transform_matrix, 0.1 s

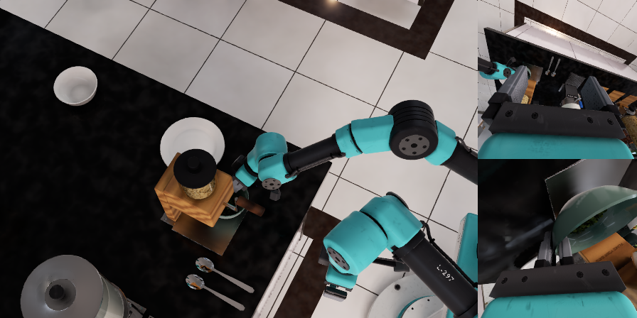R 827 -72 56, 47 35 -81, 13 88 45, 9. L 493 195 490, 0 0 -100, 0 100 0, 94. Camera 554 505 1648, 16 -38 -91, -95 -32 -4
right matrix: -0.875 0.128 0.466 0.827 0.316 0.882 0.351 -0.072 -0.366 0.454 -0.812 0.056; gripper: 0.009
left matrix: -1.000 0.000 0.000 0.493 0.000 1.000 0.001 0.195 0.000 0.001 -1.000 0.490; gripper: 0.094

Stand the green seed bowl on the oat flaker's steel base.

right matrix: -0.861 0.154 0.485 0.847 0.353 0.867 0.351 -0.053 -0.366 0.473 -0.801 0.051; gripper: 0.000
left matrix: -1.000 0.000 0.000 0.493 0.000 1.000 0.000 0.195 0.000 0.000 -1.000 0.490
